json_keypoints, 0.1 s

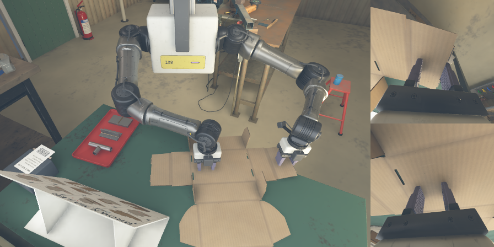R 552 100 855, 0 0 -100, -8 100 0, 40. L 526 407 859, 1 -12 -99, -8 99 -12, 42. Base. Camera 1096 41 1605, -72 -2 -70, -3 100 -1
{"right": {"points": [551.6, 100.0, 975.0, 554.0, 70.1, 855.0, 549.1, 130.0, 855.0]}, "left": {"points": [525.2, 421.2, 977.8, 523.5, 437.6, 855.0, 528.6, 376.4, 862.3]}, "base": [0.0, 0.0, 0.000]}

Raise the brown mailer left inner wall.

{"right": {"points": [550.3, 98.8, 963.8, 552.9, 69.7, 843.6, 548.0, 129.3, 844.0]}, "left": {"points": [525.8, 406.3, 1001.1, 524.3, 421.7, 878.4, 529.1, 362.1, 885.7]}}
